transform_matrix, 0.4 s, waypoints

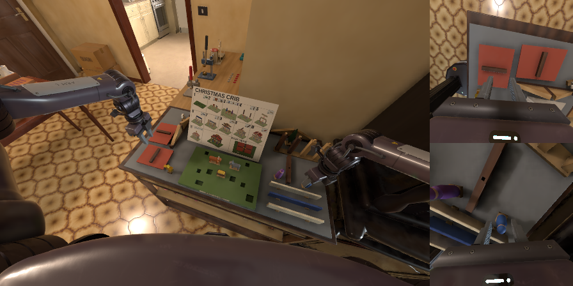R 412 -398 62, 0 0 -100, 37 -93 0, 43. L 544 359 143, 0 0 -100, 99 -17 0, 36. Base. Head 4 52. Camera 131 5 675, 61 5 -79, 7 -100 0
right matrix: 0.927 0.375 -0.003 0.412 0.375 -0.927 0.003 -0.398 -0.002 -0.004 -1.000 0.062; gripper: 0.043
left matrix: 0.169 0.986 -0.001 0.544 0.986 -0.169 -0.004 0.359 -0.004 -0.001 -1.000 0.143; gripper: 0.036
base: 0.000 0.000 0.000
head: 0.074 0.911

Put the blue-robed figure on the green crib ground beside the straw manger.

right matrix: 0.924 0.383 0.002 0.412 0.383 -0.924 0.002 -0.398 0.002 -0.001 -1.000 0.045
base: 0.000 0.000 -0.001
